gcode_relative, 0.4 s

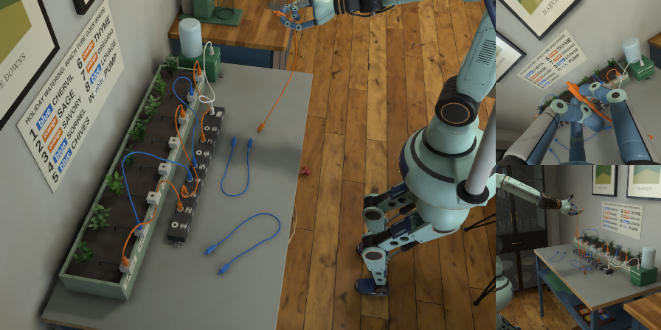R 528 -74 1300, 95 5 -30, -25 -40 -88, 19, tips 0 27 104, 13 3 144, -12 2 145. Base. Camera 417 1136 2072, 11 -63 -77, -98 -18 1

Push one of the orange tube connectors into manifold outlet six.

G91 G1 X63.3 Y-42.6 Z6.8 A-17.0 B6.2 C5.2 S4.1
